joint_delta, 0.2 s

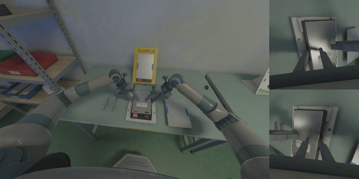R joints 47 32 -52 109 -107 84 61, 555 -56 44, 0 49 -87, 0 -87 -49, 40. L joints 53 35 -62 109 -104 77 64, 555 57 43, 1 -48 -88, 0 -88 48, 41. Torso joints 749. Base. Camera 135 10 623, 67 8 -74, 12 -99 0

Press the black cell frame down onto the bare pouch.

R492506505501505491493499 L493505504501505490493499 B500500500
